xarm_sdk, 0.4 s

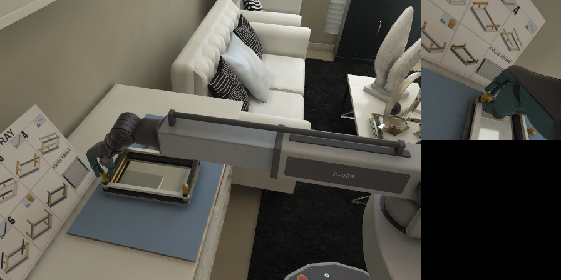R 885 65 91, -1 0 -100, 98 -17 -1, 20, tips 14 29 122, 24 64 123, 6 64 123, -8 29 67, -17 30 59. Base. Camera 365 695 839, 22 -75 -63, -96 -29 2
arm.set_servo_cartesian([885.0, 64.5, 91.4, -179.6, 0.0, 80.1])
arm.set_gripper_position(178)
arm.move_thumb(13.6, 29.3, 122.1)
arm.move_index(23.8, 63.6, 123.0)
arm.move_middle(5.8, 64.0, 123.0)
arm.move_ring(-7.8, 28.9, 66.5)
arm.move_little(-17.4, 30.5, 58.9)
base.move(0.0, 0.0, 0.0)

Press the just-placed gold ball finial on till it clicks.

arm.set_servo_cartesian([885.0, 64.8, 107.4, -179.7, 0.0, 80.1])
arm.set_gripper_position(54)
arm.move_thumb(15.1, 37.3, 122.2)
arm.move_index(23.8, 56.6, 121.7)
arm.move_middle(6.6, 56.2, 123.1)
arm.move_ring(-9.2, 30.9, 77.7)
arm.move_little(-17.6, 32.5, 71.2)
base.move(-0.1, 0.0, 0.0)
